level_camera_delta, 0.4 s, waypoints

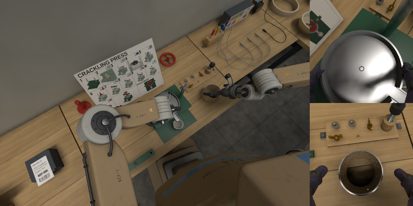R 354 742 348, -20 87 46, 92 0 40, 114, tips 0 -66 146, 0 65 147. L 73 738 257, 15 89 44, 95 0 -31, 126, tips 0 74 146, 0 -72 146. Base. Camera 855, 1 94 34, 100 -1 0

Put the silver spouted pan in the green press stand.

R500499500500499500501t500501500i500500500 L500512499500500500489t500472506i500540505 B500500500
